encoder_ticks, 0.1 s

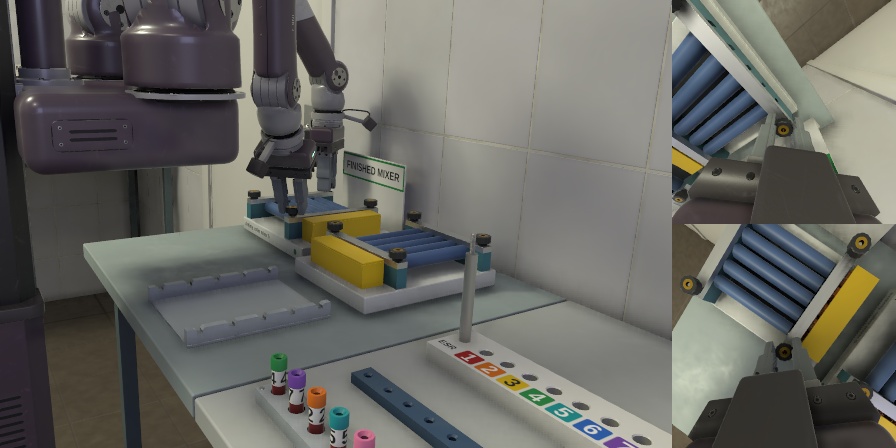R joints -44 29 43 105 0 -20 0, 334 79 91, 29 29 -91, 71 -71 0, 25. L joints 7 36 52 56 0 36 125, 501 246 85, 0 0 -100, 74 68 0, 25. Torso joints 833. Base. Camera -159 -872 339, 51 82 -25, 86 -52 3
1543,2374,2534,3240,2047,1817,2042,25,2131,2454,2642,2680,2048,2461,3474,25,833,0,0,2048

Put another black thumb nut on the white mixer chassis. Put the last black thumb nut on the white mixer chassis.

1543,2375,2531,3239,2048,1825,2041,35,2131,2453,2643,2682,2048,2461,3474,0,833,0,0,2048
